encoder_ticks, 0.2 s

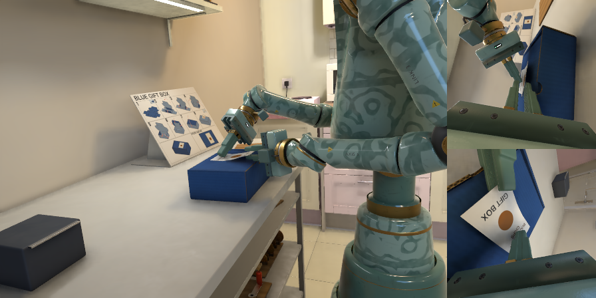R joints 18 -2 -30 96 59 -81 74, 440 80 954, 28 72 -64, 21 60 77, 0. L joints -30 10 -18 120 60 -5 31, 345 98 959, 90 -42 -12, -12 5 -99, 12. Torso joints 432. Base. Camera -21 945 1173, 46 -86 -21, -89 -45 -8
2249,2023,1702,3142,2715,1127,2895,0,1704,2163,1840,3410,2729,1990,2396,12,432,0,0,2048

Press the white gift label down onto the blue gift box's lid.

2249,2022,1701,3130,2709,1130,2891,0,1698,2156,1848,3420,2728,1975,2401,12,431,0,0,2048
